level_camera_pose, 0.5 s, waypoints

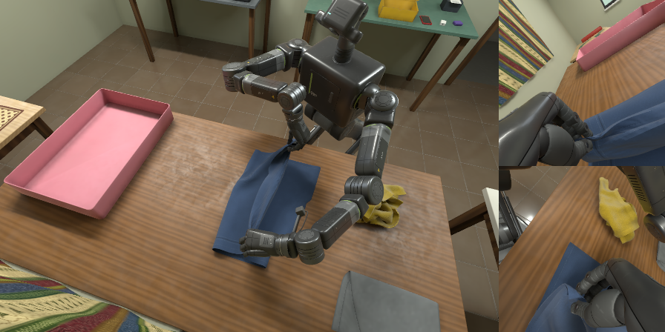R 179 725 619, -32 94 11, 84 34 -43, 0, tips 17 42 125, 23 58 126, 4 56 126, -13 51 122, -28 52 109. L 11 785 244, -35 93 14, 92 37 -14, 0, tips 15 -38 124, 22 -50 126, 4 -47 124, -12 -47 122, -28 -49 109. Base. Camera 870, 2 82 57, 100 -2 0
R545681405468594511584534457000t500500500i500500500m500500500r500500500l500500500 L503696311465593514592537486000t500500500i500500500m500500500r500500500l500500500 B500500500

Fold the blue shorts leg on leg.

R548682403459591509589542482000t505543472i496475488m501486493 L504697310457588520584547472000t507458475i496527485m501510494r500499500
